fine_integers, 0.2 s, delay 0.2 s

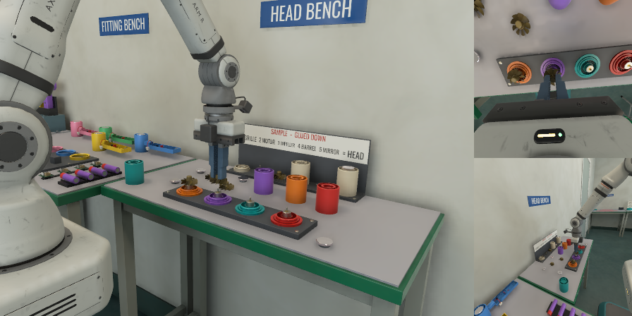R 479 -47 78, -1 -1 -100, 0 -100 1, 11. Camera -137 -569 315, 77 59 -24, 61 -79 2
47870,-4653,7842,31363,47,-91,1058

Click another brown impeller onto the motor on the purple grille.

47766,-4723,7036,31368,38,-91,38
